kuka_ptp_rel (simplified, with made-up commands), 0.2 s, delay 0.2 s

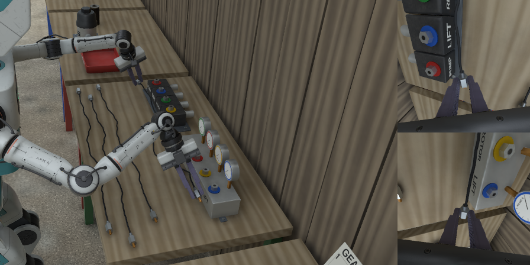R joints 62 29 -39 73 20 -101 -68, 655 -394 102, 35 -43 -83, 91 -4 41, 20. L joints 73 40 -59 67 48 -92 -58, 652 412 87, 31 28 -91, -91 -18 -37, 20. Torso joints 347. Base. Camera 175 -1520 1144, 32 77 -55, 94 -33 9

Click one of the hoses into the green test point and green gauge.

R: PTP_REL {A1 -2.83, A2 -0.53, A3 2.91, A4 6.31, A5 0.28, A6 1.23, A7 5.92}
R: GRIP(0.0)
L: PTP_REL {A1 -2.74, A2 2.81, A3 3.20, A4 6.39, A5 1.07, A6 3.39, A7 5.36}
L: GRIP(1.0)
